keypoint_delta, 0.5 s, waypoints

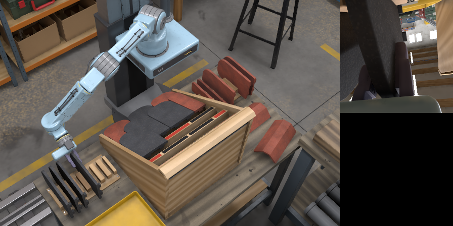R -355 1636 940, 57 43 -70, 78 0 63, 20. Base. Camera 1723, 1 81 59, 100 -2 0

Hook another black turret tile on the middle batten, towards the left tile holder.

R500500500515500513484500488 B500500500
